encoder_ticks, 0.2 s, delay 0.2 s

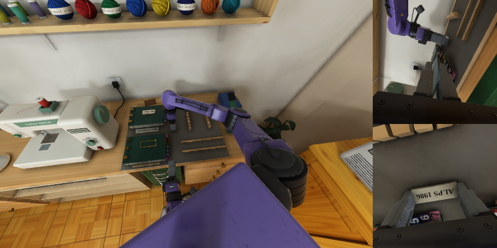R joints 55 36 118 81 -82 -111 8, 564 -211 786, 0 0 -100, -91 41 0, 79. L joints -2 23 101 113 111 -66 -157, 318 -82 827, 91 -41 0, -4 -9 -99, 13. Torso joints 718. Base. Head -31 54. Camera 113 -38 1425, 50 -31 -81, -52 -85 0
2679,2457,3389,2966,1117,787,2137,79,2030,2307,3196,3335,3309,1300,264,13,718,0,0,2048,1692,2660

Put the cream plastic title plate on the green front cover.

2724,2459,3374,3013,1186,728,2332,71,2030,2308,3196,3336,3310,1300,264,13,718,0,0,2048,1692,2660
